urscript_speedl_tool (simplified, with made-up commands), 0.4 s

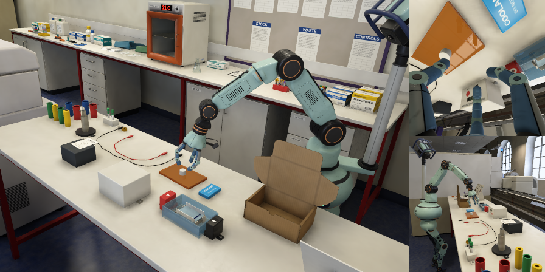R -39 683 1224, -31 95 -8, -33 -18 -92, 63, tips 0 -63 147, 24 15 147, -24 15 147. Base. Camera 1697, 2 41 91, 100 -5 0

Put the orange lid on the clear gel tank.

speedl(in_tool([-0.082, -0.170, 0.010, -0.05, -0.04, -0.26]), a=5)
rq_move(141)
set_thumb([0.000, 0.000, 0.000])
set_index([0.000, 0.000, 0.000])
set_middle([0.000, 0.000, 0.000])
set_base([0.000, 0.000, 0.000])
